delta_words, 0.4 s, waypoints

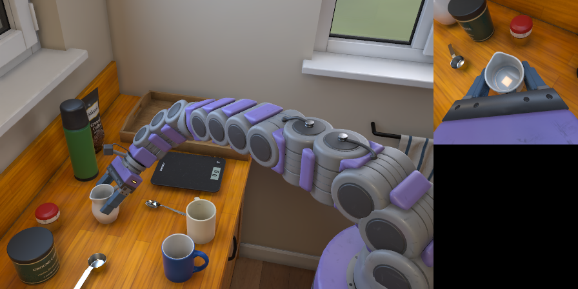R -297 815 826, -64 64 -42, -55 0 84, 68. Base. Camera 884, 2 60 80, 100 -3 0

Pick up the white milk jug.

R right 4 up 33 near 4 tipaway 0 close 10 B500500500
